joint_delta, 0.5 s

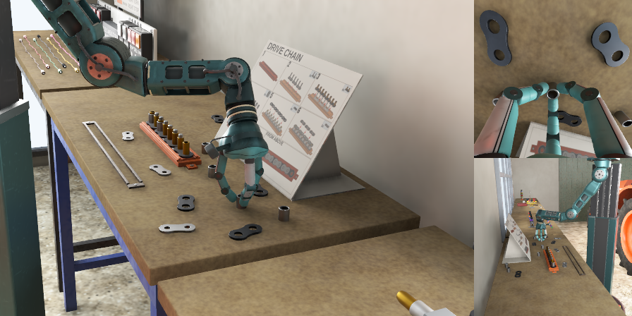R joints 82 29 65 -38 -79 -109, 86 -489 26, 0 0 -100, 87 49 0, 18, tips 0 -17 153, 14 8 153, -16 9 153. Torso joints 743. Base. Camera -1065 -699 551, 92 18 -35, 20 -98 4

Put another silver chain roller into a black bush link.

R500499523502483486484t500513493i483490489m516491491 B500500500
